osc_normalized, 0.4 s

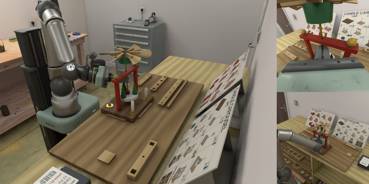R 475 -21 1007, 83 52 -21, 53 -85 -2, 5. Base. Camera 903 -687 1381, -42 77 -48, 88 48 -1

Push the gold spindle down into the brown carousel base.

[-0.006, 0.003, -0.059, 0.000, 0.000, 0.000, 1.00, 0.000, 0.000, 0.000]
